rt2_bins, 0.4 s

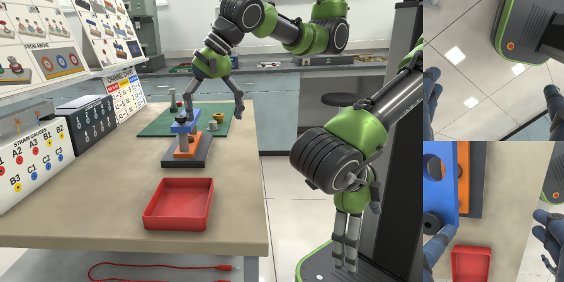R 517 -220 929, 0 0 -100, -88 48 0, 98, tips 0 -57 146, 12 58 147, -12 58 147. L 417 116 741, -30 7 -95, -94 -19 28, 126, tips 0 75 145, 12 -74 147, -12 -74 147. Base. Camera 884 341 1114, -50 -79 -36, -83 55 -5

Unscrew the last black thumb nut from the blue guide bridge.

0 138 95 128 128 128 128 49 128 126 128 128 128 128 128 128 128 128 128 128 128 128 128 0 128 128 128 128 128 128 128 128 128 128 128 128
